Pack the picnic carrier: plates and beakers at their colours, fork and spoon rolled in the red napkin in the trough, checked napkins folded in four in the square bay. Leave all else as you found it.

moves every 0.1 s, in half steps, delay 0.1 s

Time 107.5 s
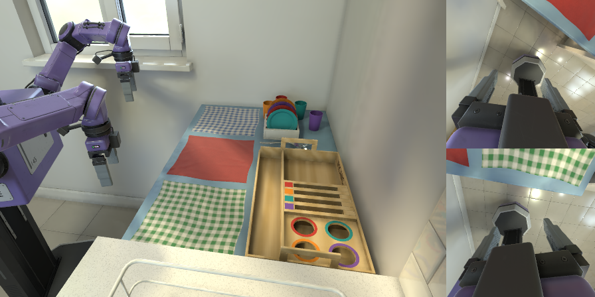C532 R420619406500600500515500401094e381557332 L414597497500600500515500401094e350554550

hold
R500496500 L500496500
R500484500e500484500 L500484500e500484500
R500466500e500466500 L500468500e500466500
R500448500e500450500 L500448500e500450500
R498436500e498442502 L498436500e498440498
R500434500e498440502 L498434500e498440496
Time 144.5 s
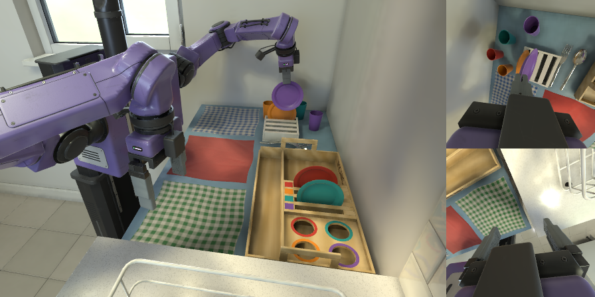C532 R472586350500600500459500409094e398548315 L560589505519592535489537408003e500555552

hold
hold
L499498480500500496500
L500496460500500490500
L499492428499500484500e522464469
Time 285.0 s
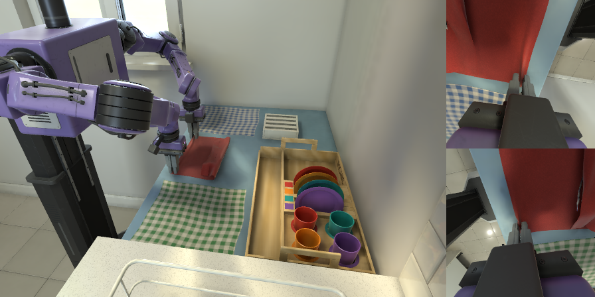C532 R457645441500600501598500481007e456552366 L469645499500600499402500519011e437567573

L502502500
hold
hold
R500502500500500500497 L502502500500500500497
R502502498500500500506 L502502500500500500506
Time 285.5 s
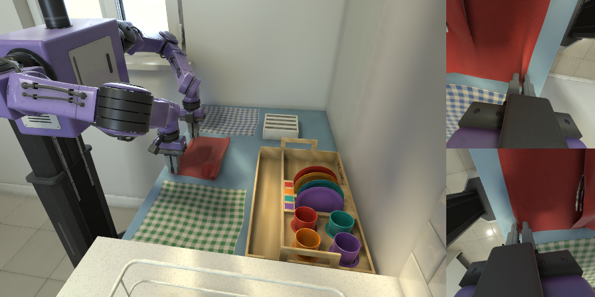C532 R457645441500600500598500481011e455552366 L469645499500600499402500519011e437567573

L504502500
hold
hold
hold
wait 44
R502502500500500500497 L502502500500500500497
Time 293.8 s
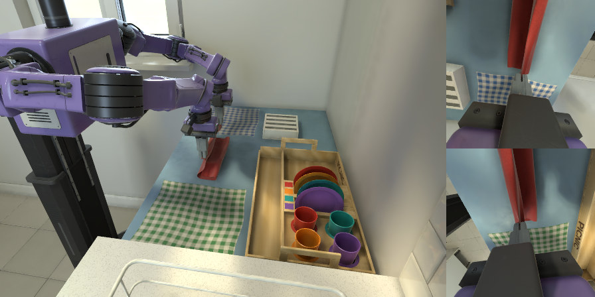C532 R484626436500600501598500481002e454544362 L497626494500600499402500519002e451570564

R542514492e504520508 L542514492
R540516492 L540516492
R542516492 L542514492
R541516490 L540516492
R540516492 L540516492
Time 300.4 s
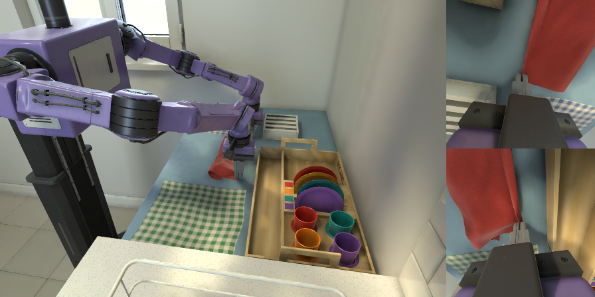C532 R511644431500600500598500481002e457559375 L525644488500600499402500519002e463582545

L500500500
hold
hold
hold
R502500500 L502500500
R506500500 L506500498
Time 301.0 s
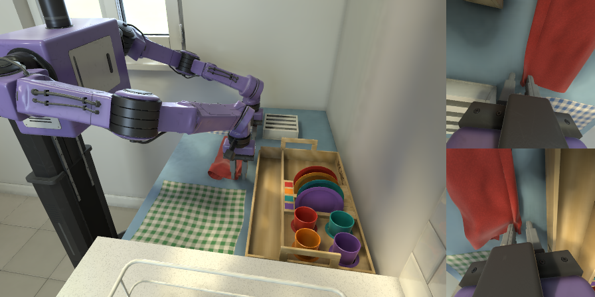C532 R512644431500600500598500481025e457559374 L525644488500600500402500519025e463581545

R510500498e498510502 L512500497
R514500497 L514500497
R516500497 L518500497
R518500497 L518500497
R518498497 L518498497
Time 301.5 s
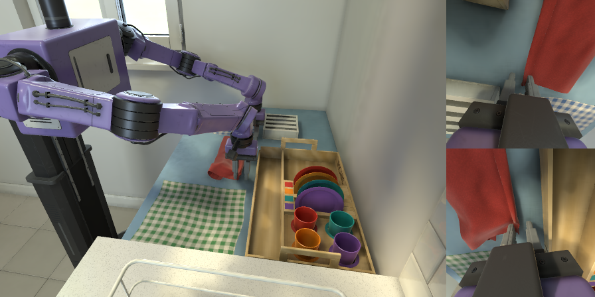C532 R514644430500600500598500481025e457560375 L527644488500600500402500519025e464582543

R516494497 L516494497
R512480497 L512478499
R506464498 L506464498e504492500
R502450500 L500452498e502488506
R498448500 L498448500e502486508
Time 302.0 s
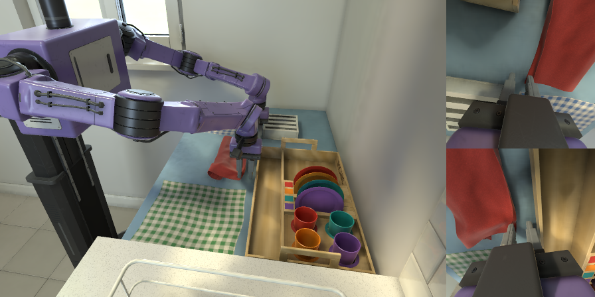C532 R517642430500600500598500481025e457559377 L530642487500600500402500519025e466580541

R498454500 L498454500
R498466500 L498464500
R498478500 L498478500
hold
L500496500
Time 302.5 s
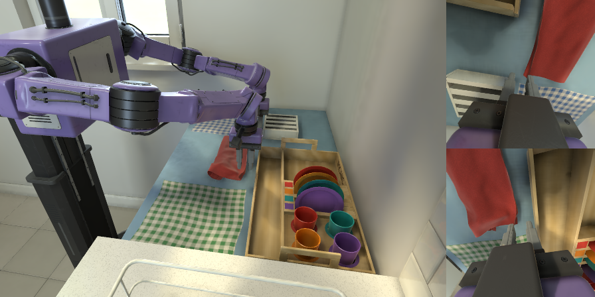C532 R516633430500600500598500481025e458554375 L530633487500600500402500519025e466578543

R500498500
hold
hold
R493496486506500498500 L486496489500500500504
R483494469510500498500e483500439 L471492479500500500514
R471488443518500497500 L448488463
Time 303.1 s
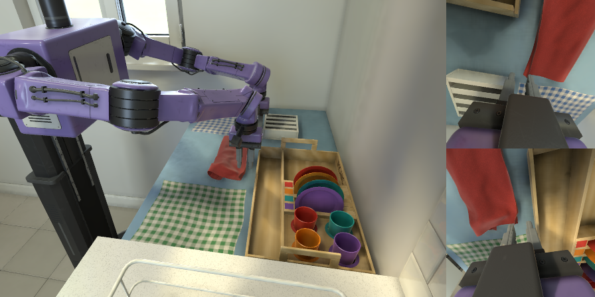C532 R516632430500600501598500481025e457554374 L530633487500600500402500519029e466577543

R460484424524500495503 L432484451500500500509
R452482414530500495500 L421484442e494502506
R450482409530500495523e422506366 L419488440500500500504e496506500
R452488406530500495500e414514376 L419496440e496510494
R457494404530500495522e407520389 L423504440500500502504e500510490
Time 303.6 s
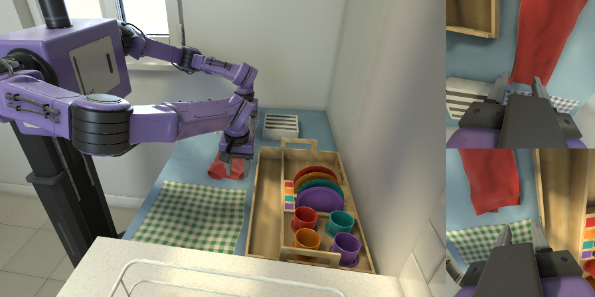C532 R508629414504598519598500481051e445554345 L515630476501600500402501519052e465578544

R461498400530500495500e405520401 L425510440e503512486
R463500402530500495511e404518415 L429512442e505512482
R468502414524500495500e417516436 L440512451e503512484
R475500435520500497500 L454508462
R484500461 L471506479
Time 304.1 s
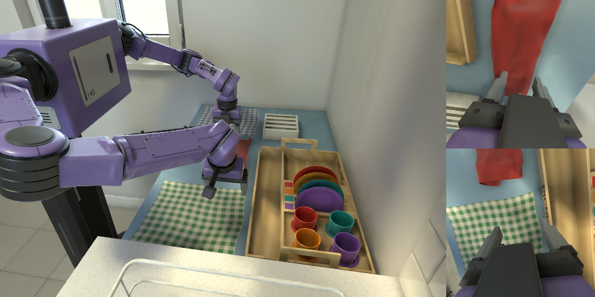C532 R501629396507593537598500481085e429557330 L502631466500600500402500519056e466580542

R493500482 L486504491500500500503
R498500496502500500500
hold
hold
hold
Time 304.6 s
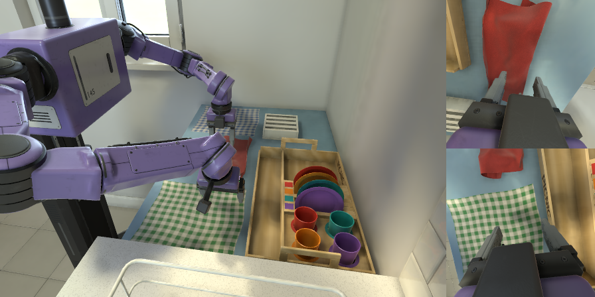C532 R499629391508590542598500481085e424558327 L498632463500600500402500519059e466580540

hold
hold
R500500500 L500508498
L500516498
L498530496
L500538496
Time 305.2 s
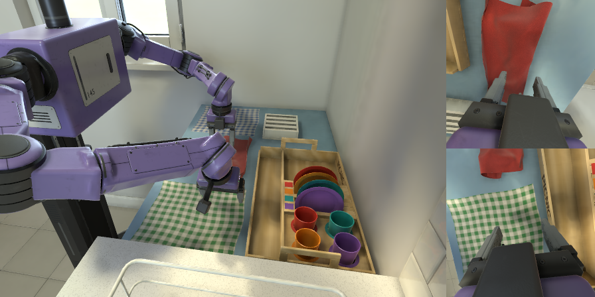C532 R499629391508590542598500481085e424558327 L498634463500600500402500519059e466581540

L500538498e490522496
L500534500
L500526500498500500500
L500522500
L500520500
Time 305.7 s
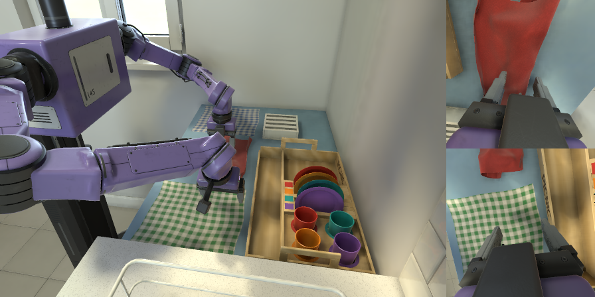C532 R499629391508590542598500481085e424558327 L498641462500600500402500519059e465584539

L500518500
L500516500
L498514500
hold
hold
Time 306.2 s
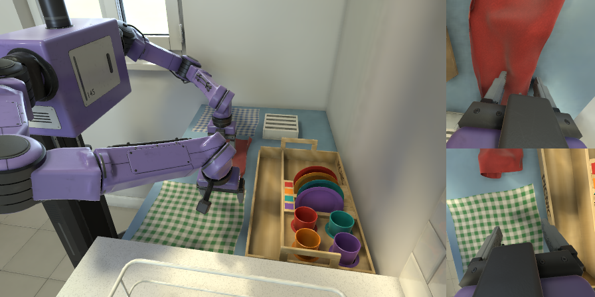C532 R499629391508590542598500481085e424558327 L498644462500600499402500519059e464585539

hold
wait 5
L504500500500500500497
L506500498
L506500498500500500497
hold
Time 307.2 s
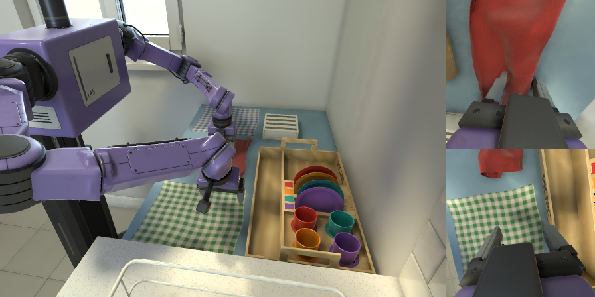C532 R499629391508590542598500481085e424558327 L499644462500600499402500519053e464586539

L500500500500500500497
hold
L500500500500500500497
hold
L500500500500500500497
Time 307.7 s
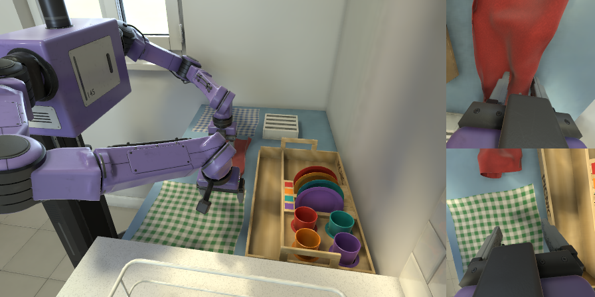C532 R499629391508590542598500481085e424558327 L499644462500600499402500519047e464585539

hold
L500500500500500500497
hold
L500500500500500500497
hold
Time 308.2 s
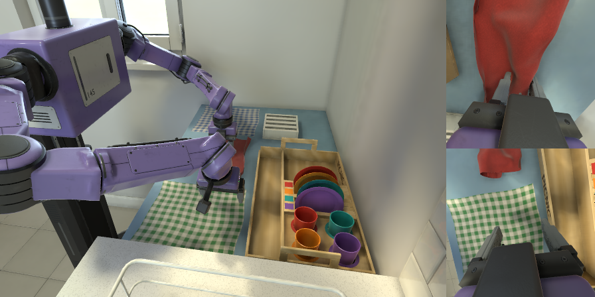C532 R499629391508590542598500481085e424558327 L499644462500600499402500519038e464585539

L500498500500500500497
hold
L500500500500500500497
hold
L500500500500500500497
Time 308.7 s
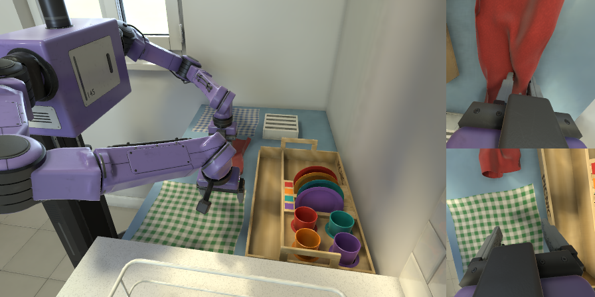C532 R499629391508590542598500481085e424558327 L499644462500600499402500519032e464585539

hold
L500500500500500500497
hold
L500500502500500500497
hold
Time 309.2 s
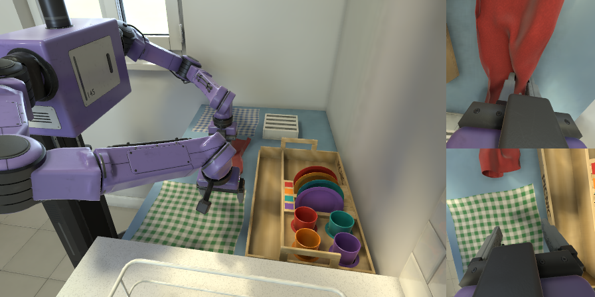C532 R499629391508590542598500481085e424558327 L499644462500600499402500519023e464585539

L500500500500500500497
hold
L500500500500500500497
hold
L500500500500500500497
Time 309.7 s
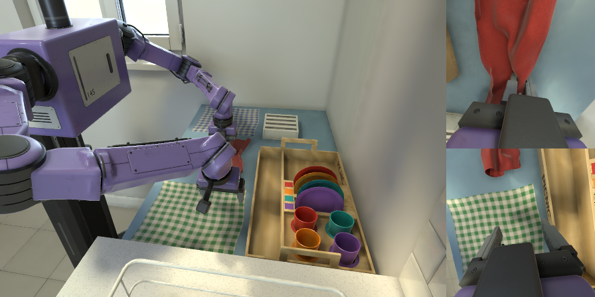C532 R499629391508590542598500481085e424558327 L499644462500600499402500519018e464585539

hold
L500500500500500500497
hold
L498500500500500500497
hold
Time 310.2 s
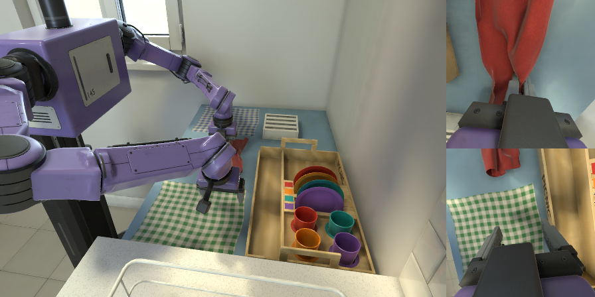C532 R499629391508590542598500481085e424558327 L499644462500600499402500519011e464585539

hold
L500500500
hold
hold
hold
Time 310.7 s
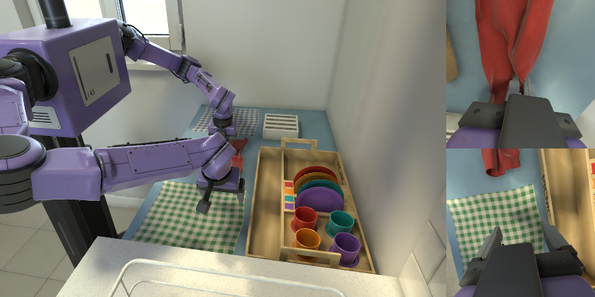C532 R499629391508590542598500481085e424558327 L499644462500600499402500519011e464585539

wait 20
L500496500500500500497e498504498
L500492500e498504500
L500486500
L500482500
L500478500
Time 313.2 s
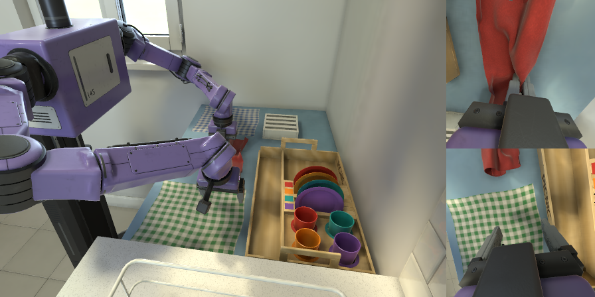C532 R499629391508590542598500481085e424558327 L499643462500600499402500519010e464586539

L498478500
L500474500
L502470500
L504466500
L504462500e506488498
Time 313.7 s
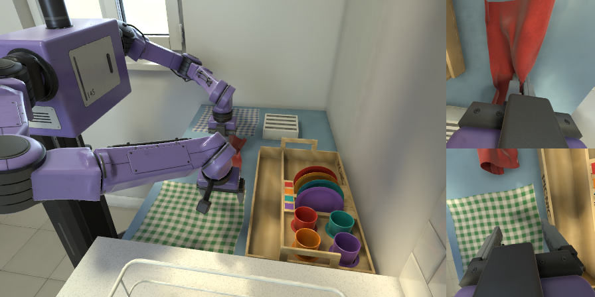C532 R499629391508590542598500481085e424558327 L499638462500600499402500519010e466583539

L504462500
L504462498
L504468498
R500500500 L504474498
L502484500
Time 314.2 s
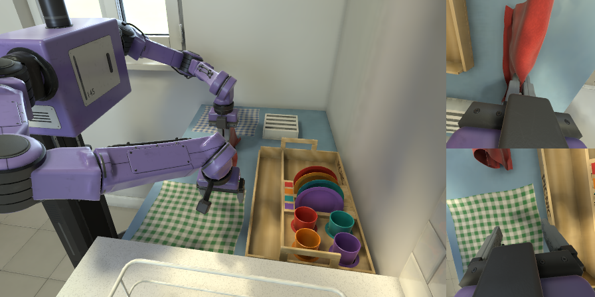C532 R499629391508590542598500481085e424558327 L500631462500600499402500519010e467580539

hold
hold
hold
hold
hold
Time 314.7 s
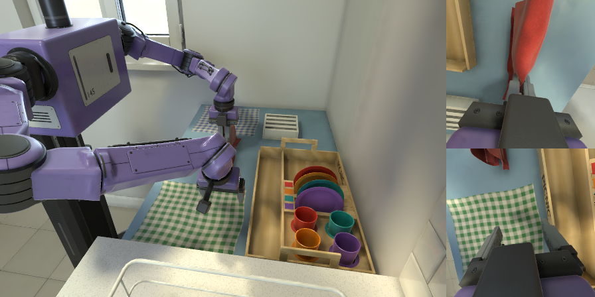C532 R499629391508590542598500481085e424558327 L500629462500600499402500519010e467579539

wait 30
L502500500500500504500
L506502498502500506500
L512506497503500512500
L516510497503500516500
L518512497503500518500
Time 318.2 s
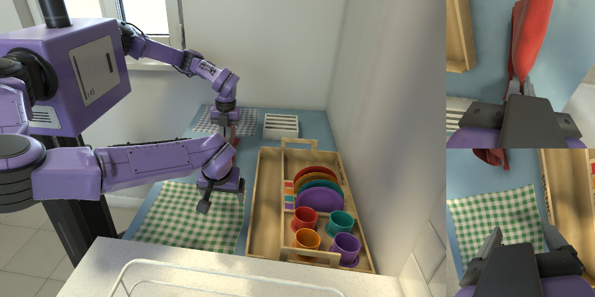C532 R499629391508590542598500481085e424558327 L501630462497600500402497519010e468579538

L518512497503500520500
L518512495503500518500e512504467
L518512497503500518500
L516514497503500516500
L518514497503500516500
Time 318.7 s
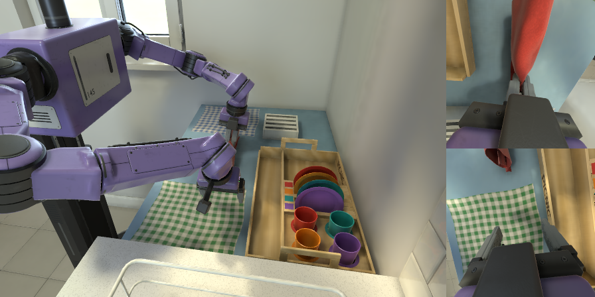C532 R499629391508590542598500481085e424558327 L505633461482598503403482519010e471579530

L518514497503500516500
L518514497503500516500
L518514497503500516500
L518514497503500516500
L516514495
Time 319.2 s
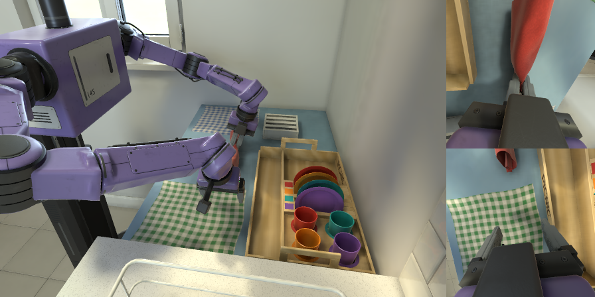C532 R499629391508590542598500481085e424558327 L509636460471596505406471518010e473578524

L518514497
L518514497
L518514497500500500500
L518514497
L518516495
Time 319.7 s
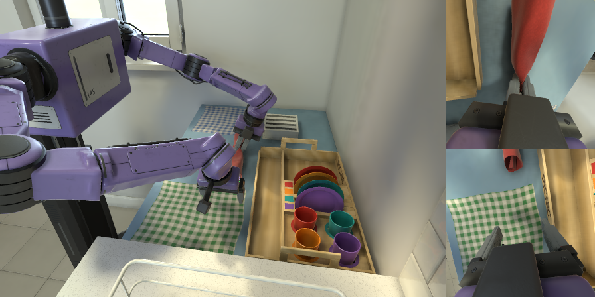C532 R499629391508590542598500481085e424558327 L512639460467594506408466518010e474578518

L516514497e499508478
L512510497
L508506498
L504502500
hold
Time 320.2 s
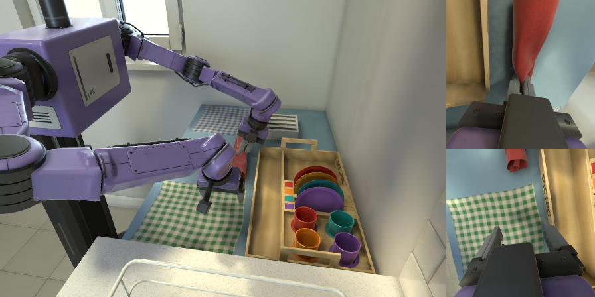C532 R499629391508590542598500481085e424558327 L516641459466594506408466518010e474579514

hold
hold
hold
hold
hold
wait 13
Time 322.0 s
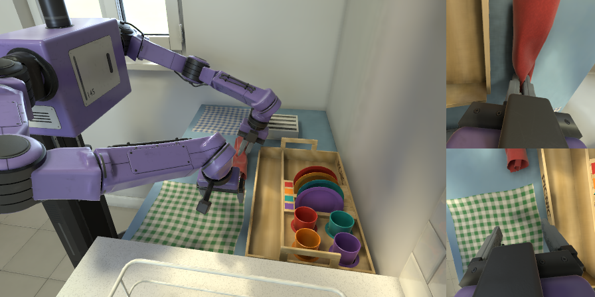C532 R499629391508590542598500481085e424558327 L516642459467594506408466518010e474579514

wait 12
R496500502 L498498500 B501500500
R492500502 L494498502 B503500500
R488500501 L488500503 B505500500
R484500503 L484500503 B507500500
R480500505 L480500505 B509500500
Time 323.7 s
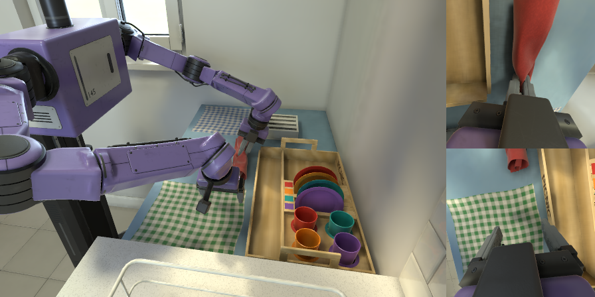C532 R499629391508590542598500481085e425558326 L516641459467594506408466518010e475580514

R476500507 L476500505 B511500500
R472500505 L470500507 B513500500
R468500504 L468500506 B514500500
R464500506 L464500506e491510528 B515500500
R462500508 L462500506e489512527 B516500500
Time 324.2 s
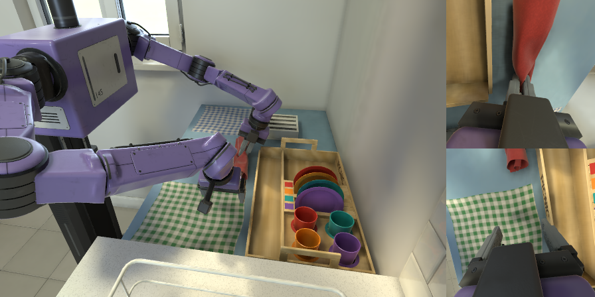C532 R500629391508591542598500481085e427557323 L516641459467594506408466518010e480580519

R460500508 L460498506 B516500499
R458500508 L460500508 B517500499
R458500508 L460498508 B517500500
R460500508 L460500508 B517500500
R460500508 L460500508 B516500500
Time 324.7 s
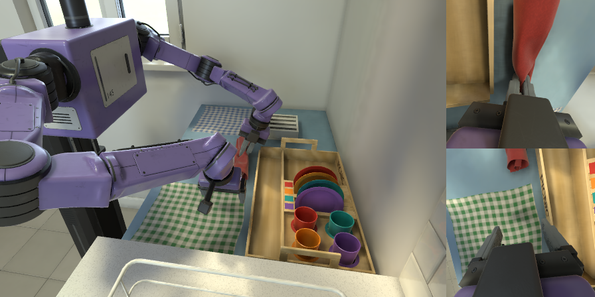C532 R500629390508591542598500481085e431556319 L517641459467594506407467518010e486582523

R462500508e474504491 L460500508e489506525 B515500500
R462500506 L462498508e489506523 B514500500
R466500506 L466498506e491506520 B513500500
R470498507 L470498507e493504518 B512500500
R474498507 L472500505 B511500500
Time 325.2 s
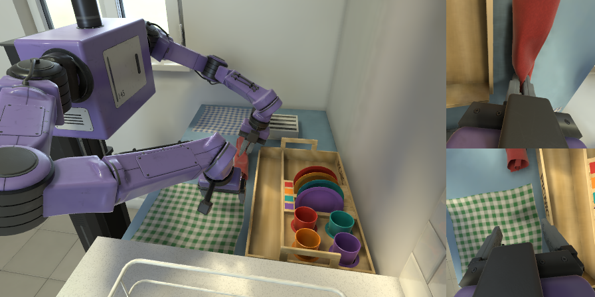C532 R500629390508590542598500481085e433556316 L517641459467594506408466518010e492583527

R476500505 L476500505 B509500500
R480500503 L482498503 B507500500
R486500503 L486498503 B504500500
R490500502 B502500500
hold
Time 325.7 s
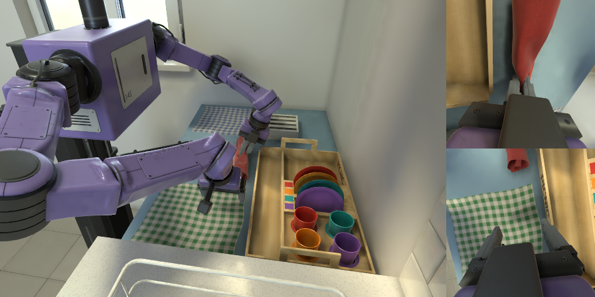C532 R500629390508590542598500481085e434556314 L516642459467594506408466518010e495583529

hold
hold
hold
hold
hold
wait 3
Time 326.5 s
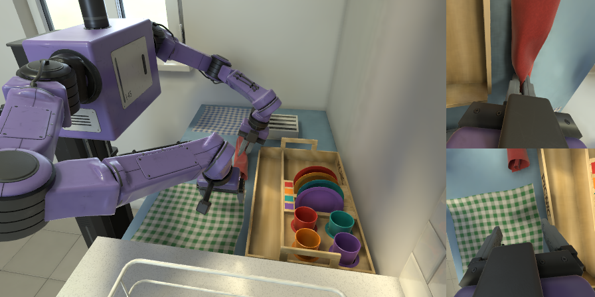C532 R499629391508590542598500481085e434556314 L516641459467594506408466518010e495583529

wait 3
R500496494 L500492500
R499492486 L500482498
R499486474 L502468496
R498484466 L502458494
R500482458500502500500 L501454484
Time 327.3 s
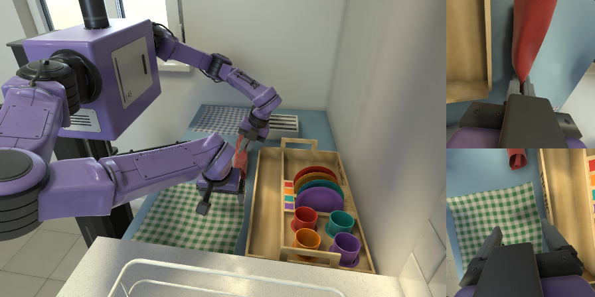C532 R499628388508590542598500481085e433555313 L516638458467594506408466518010e496582530

R502482454500504500500 L497454472e519480477
R504484452500508500500 L494462450e520488459
R506486454500512500500 L491472432e521494443
R508488454500516500500 L490480421e523492433
R510488456500518500500 L488482415e519496429
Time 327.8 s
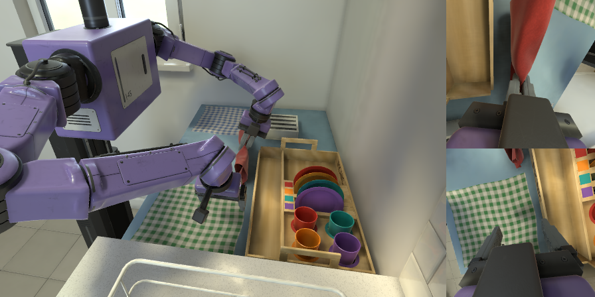C532 R500624379510590541597500476085e427553312 L516631450467594506408466518010e499578525

R510488456500518500500 L488482415e518494427
R508488456498516500500 L488482415500500500500e514494425
R508490456498516500500 L492486418e510494424
R508492460500516500500 L500488422e508492422
R505494472 L513496435e503494432
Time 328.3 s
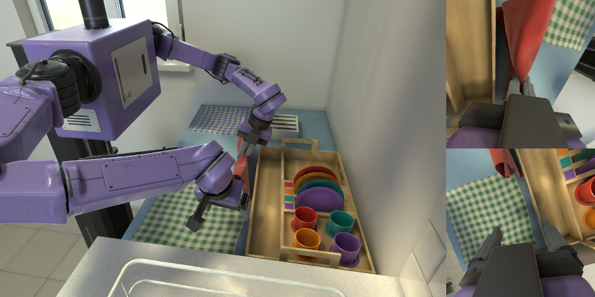C532 R502622370515591539594500465085e421552311 L514628433466594507408466518010e503576509

L526500449e501496440
L532506465
L529506477
hold
L508502494
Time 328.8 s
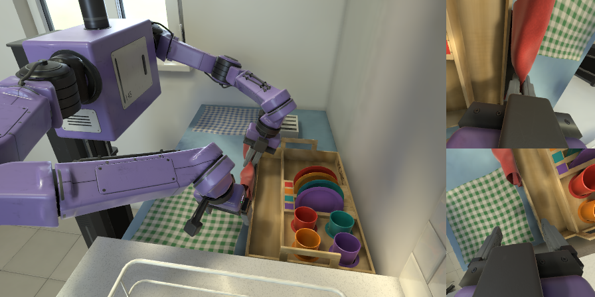C532 R502621367517590539592500461085e419552311 L519628424466594507408465518010e503575497

L502500498
hold
R500500500
hold
hold
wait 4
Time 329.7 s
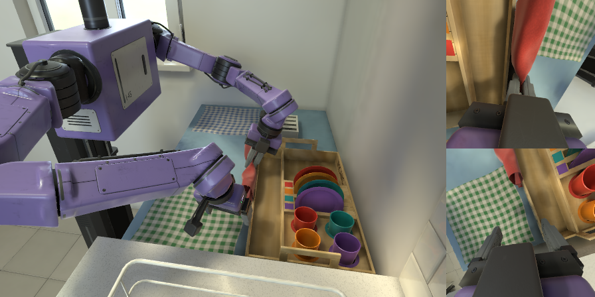C532 R502621367517590539592500461085e419552311 L519628423466594506408466518010e503575496

hold
hold
hold
hold
hold
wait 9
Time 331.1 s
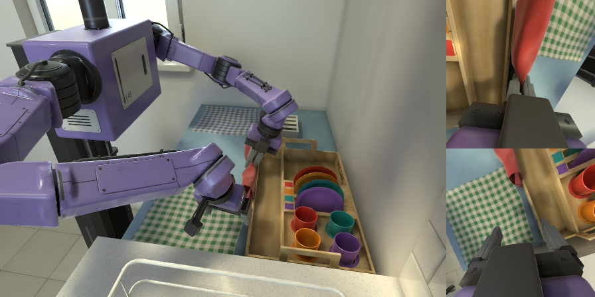C532 R502621367517590539592500461085e419552311 L519628423466594506408466518010e503575496

hold
hold
hold
hold
hold
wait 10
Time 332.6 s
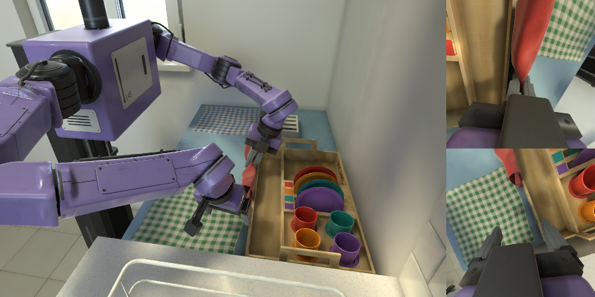C532 R502621367517590539592500461085e419552311 L519628423466594506408466518010e503575496

hold
hold
hold
hold
hold
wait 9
